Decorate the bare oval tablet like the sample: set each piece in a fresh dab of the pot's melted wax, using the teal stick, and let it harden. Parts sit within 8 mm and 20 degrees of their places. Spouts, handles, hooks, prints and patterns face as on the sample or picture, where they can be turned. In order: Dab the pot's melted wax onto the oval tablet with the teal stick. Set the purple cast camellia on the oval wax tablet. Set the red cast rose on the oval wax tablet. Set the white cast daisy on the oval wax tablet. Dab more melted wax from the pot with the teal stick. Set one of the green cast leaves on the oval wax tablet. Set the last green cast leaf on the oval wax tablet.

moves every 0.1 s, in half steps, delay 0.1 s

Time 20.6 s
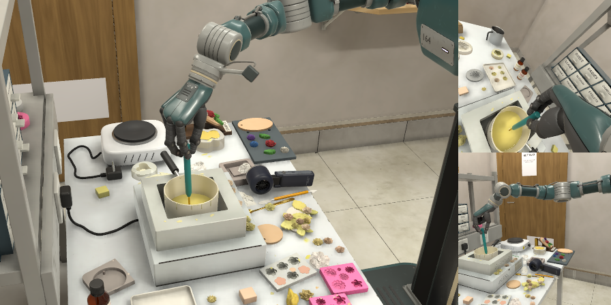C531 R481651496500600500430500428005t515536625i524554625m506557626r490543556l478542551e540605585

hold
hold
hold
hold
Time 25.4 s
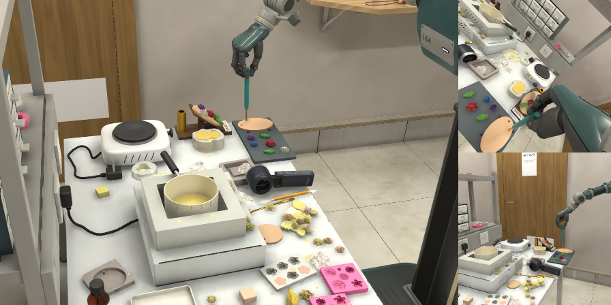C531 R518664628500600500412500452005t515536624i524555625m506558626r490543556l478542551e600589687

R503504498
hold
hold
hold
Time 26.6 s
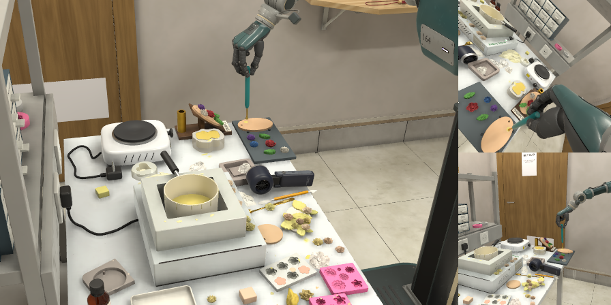C531 R518662627500600500412500452005t515536624i524554625m506558626r490543556l478542551e601589687

R530492488
R533500489
R528504489e515498506
R520510491
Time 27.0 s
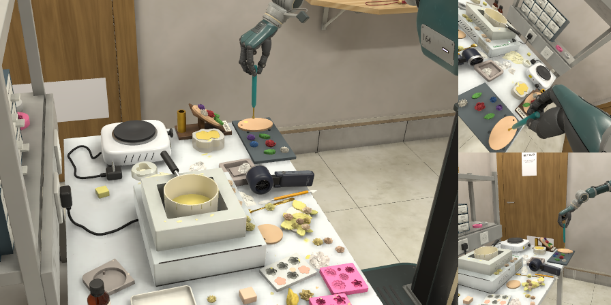C531 R524661626500600500412500452005t515536624i524554625m506558626r490543556l478542551e604587688

R510512494
R505514497
R503514498
R503512498
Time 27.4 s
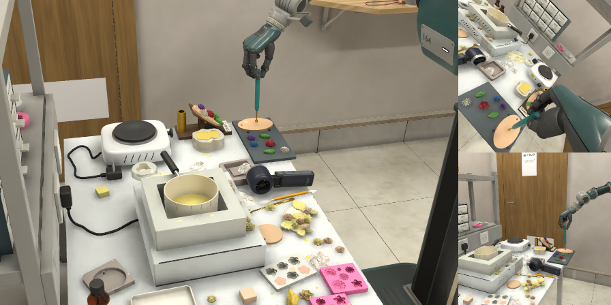C531 R525664625500600500412500452005t515536624i524554625m506558626r490543556l478542551e604587688

hold
R502502499
R502502499
Rt501511496m499491496
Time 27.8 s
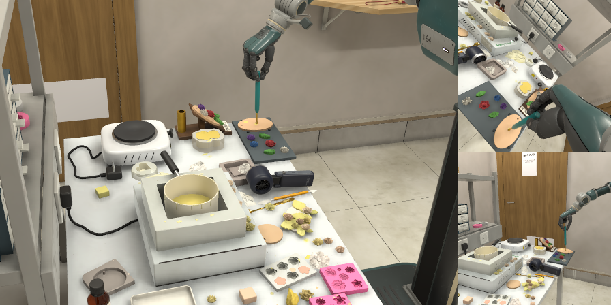C531 R525665625500600500412500452005t515536624i524554625m506557626r490543556l478542551e604587688

Rt501513496i500497499
Rt501514495m499490495
Ri499496499
R503500498
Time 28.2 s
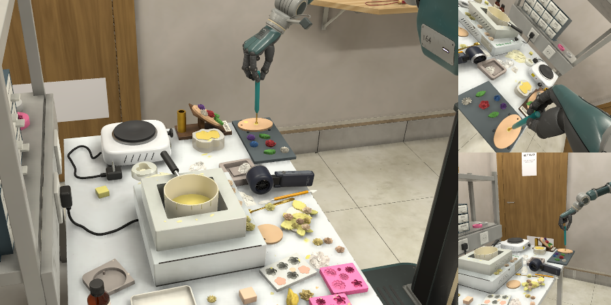C531 R525665625500600500412500452004t516537624i524554625m506557625r490543556l478542551e604587688

R503492498t499513496
R502482499
R499478494t498509497i499497499m500492497
R496480489
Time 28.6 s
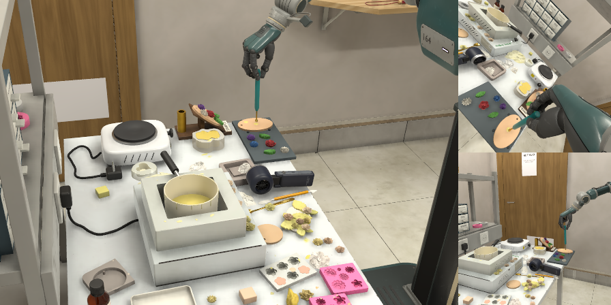C531 R525663625500600500412500452004t516537624i524555625m505557625r490543556l478542551e604587688

R486486480
R482494476
R481500474
R483504478
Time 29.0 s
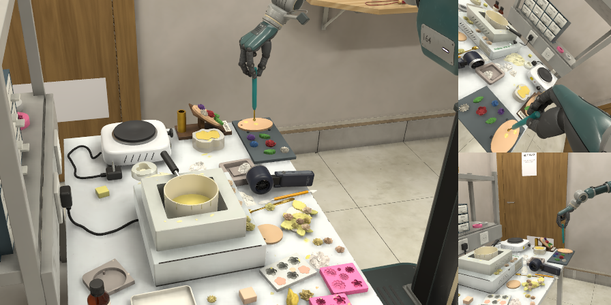C531 R522661621500600500412500452004t516536624i524555625m505557626r490543556l478542551e601589687

R488508484
R497510490
R503512496
R503514498
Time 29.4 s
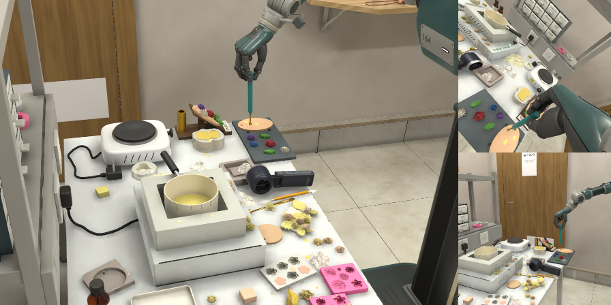C531 R520663618500600500412500452004t516536624i524555625m505557626r490543556l478542551e597591686

R502512499
R502508499
hold
hold
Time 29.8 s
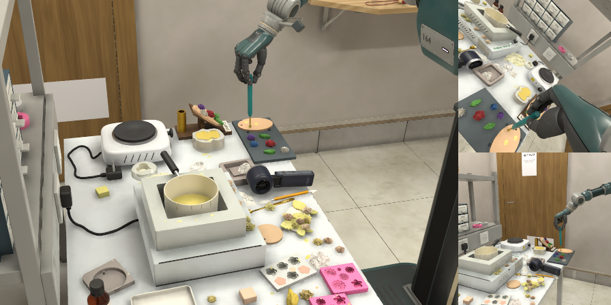C531 R520665619500600500412500452004t516536624i524555625m505557626r490543556l478542551e596592686

Rt498511497m500491496
Rt498512496i499496498m500491495
Rt498513495i499495498m500490495
hold
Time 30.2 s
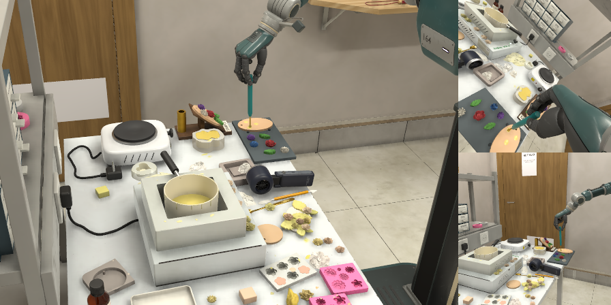C531 R520665619500600500412500452004t516537624i524554625m505557625r490543556l478542551e596592686

R503498498t497509497i500498499m500492496
R503486498t497510497
R501470497t497509497
R495448498500504500500i499499500
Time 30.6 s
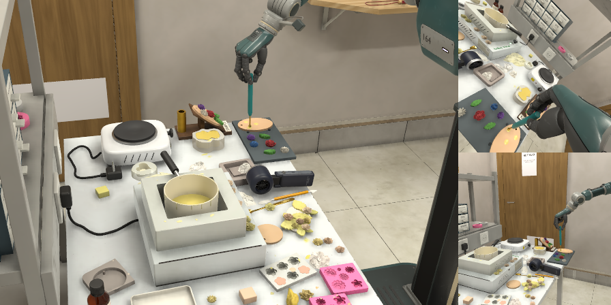C531 R520663619500600500412500452004t515536624i524554625m506557625r490543556l478542551e597592686

R485434497498512501500t498510497
R461432497497530502500i499498500
R437438494495546503500
R416446494495552503500t499511497
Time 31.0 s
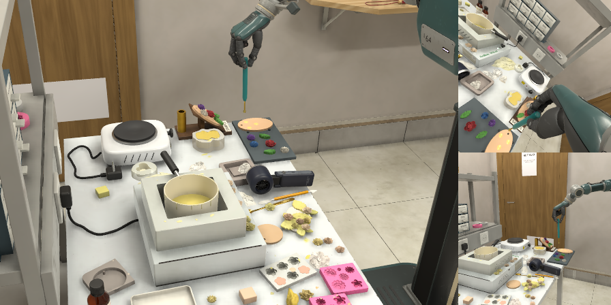C531 R514651619499600498406499466005t515536624i524554625m506557625r490543556l478542551e596591686

R407452493495552503500t499512496i499497499m500491496
R401464492495542503500
R399472493497528504500t499514495i499496498m500490495e425520457
R398486493499516503500e428514453
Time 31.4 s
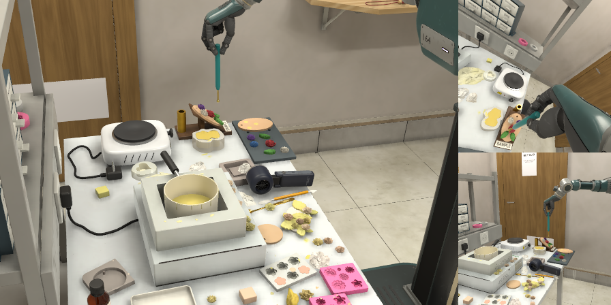C531 R494642617497600495400496498004t515536624i524554625m506558626r490543556l478542551e582597680

R400494494
R416508494
R437520494
R466528496
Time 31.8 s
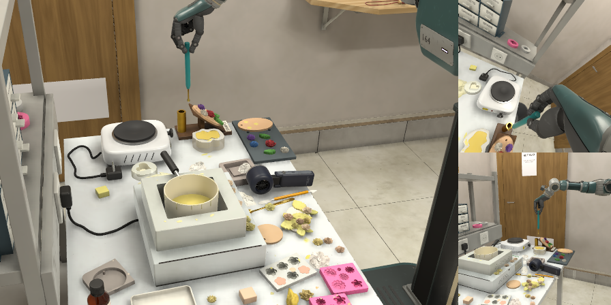C531 R474642617496600494400496503004t515537624i524554625m506558626r490543556l478542551e568600670

R487528498
R500518500t498509497i500498499m500492496
hold
Rm500491496
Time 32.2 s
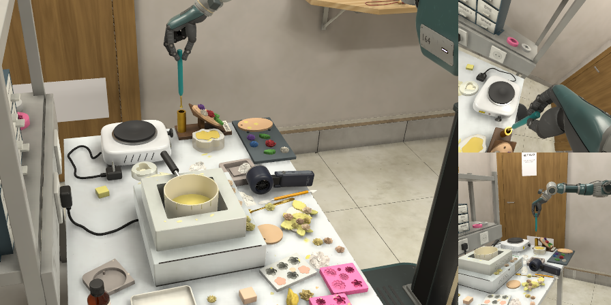C531 R471647617495600495400496503004t515536624i524554625m506558626r490543556l478542551e565602667

Ri499499500
R503500498
R503508501502500499500
R504518503
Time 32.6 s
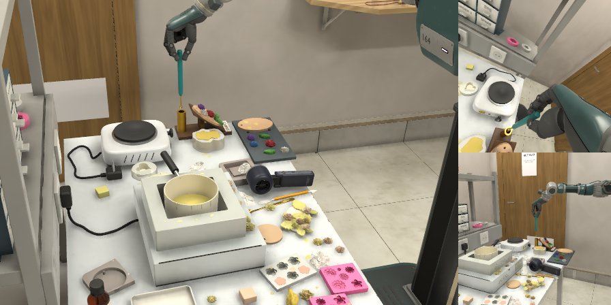C531 R471647617495600495400495502005t515536624i524555625m507558626r490543556l478542551e565602667

R503528501
R502532499
R503536498
R503538498t499510497i499497499
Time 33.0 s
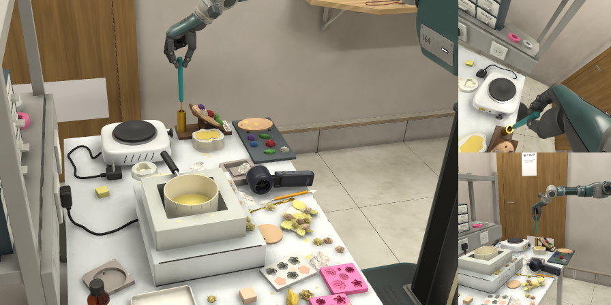C531 R471653617496600495400496502005t515536624i524555625m507558626r490543556l478542551e565604667

R503544498t499511497
R502544499
R502540499t500511496
R503530498
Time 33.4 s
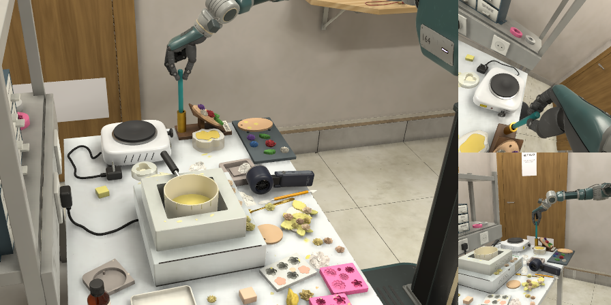C531 R471663617496600495400496502005t515536625i524555625m507558626r490543556l478542551e565607666

R503516498
R503504498t499510497m499491496
hold
hold
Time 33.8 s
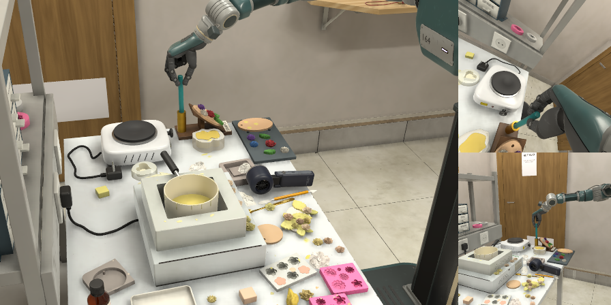C531 R471666617496600495400496502005t515536624i524555625m506558626r490543556l478542551e565608666

hold
hold
hold
R502496499
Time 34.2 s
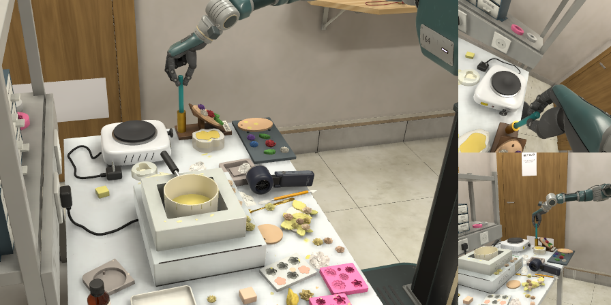C531 R471666617496600495400496502005t515536624i524554625m506557626r490543556l478542551e565608666

hold
hold
hold
Rt500505498i500499499m500496498
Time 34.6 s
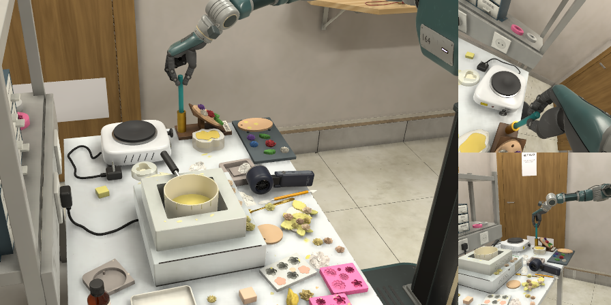C531 R471666617496600495400496502005t515536624i524554625m506557626r490543556l478542551e565608666

R503496498t500501500i500499500m500499500
Rt500499500i500501500m500501500
R502492499t500498500i500502500m500502500e497492499
R502482499t500498500i500503500m500502500
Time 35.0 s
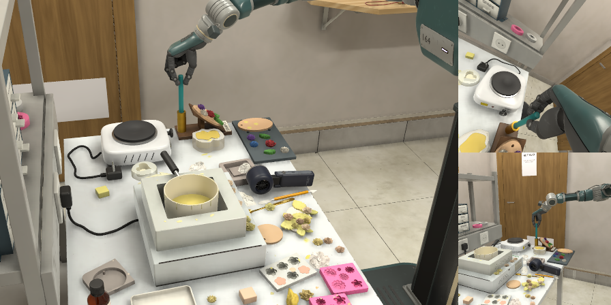C531 R471665617496600495400496502008t515534625i524555625m506559626r490543556l478542551e565608666

R502470499t500498500i500503500m500503500
R506456499t500494500i500509500m500507500r500499504l500499503
R506448499t500495500m500505500
R512456498m500503499r500498507l501498506
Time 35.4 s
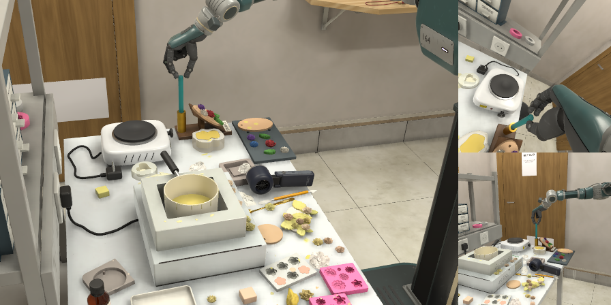C531 R471658617496600495400496502017t515530625i524561625m506564626r490542558l478541552e565606667

R518472495l500499503
R516486496r500500503l500500503
Rr500500502l500500502
Rr500500502
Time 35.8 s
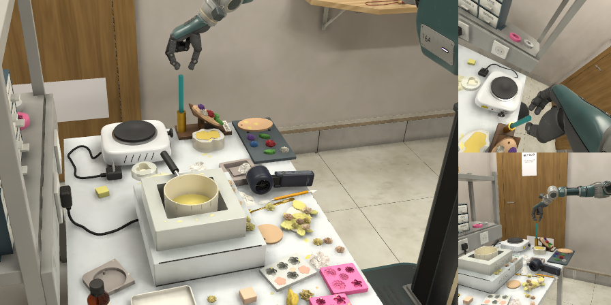C531 R473654617496600495400496502022t515528625i524565625m506565625r490541563l478540557e566604668

Rr500499503
Rr500500501l500500501
Rt500496501i499506502m500497498
Rt500484502i498519503m499485486
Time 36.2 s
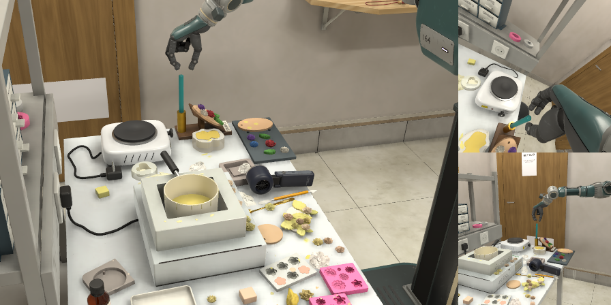C531 R473654617496600495400496502022t515528625i524565625m506565625r490541565l478540558e567604668

Rt500470501i496530501m499477467
Rt500466498i493532497m500482460r500499501l501499501
Rt500474496i494523495m501493467
Ri495512497m501499484
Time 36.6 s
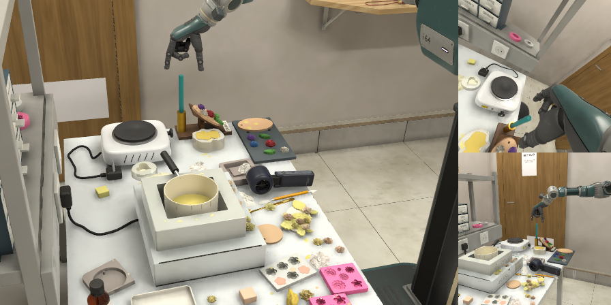C531 R473654617496600495400496502058t515497625i518599626m505542588r490540566l478539559e567604668

Rm501499494
Rm500501495
R503500498t501507501i500497501
R513508495t501513501i500493501
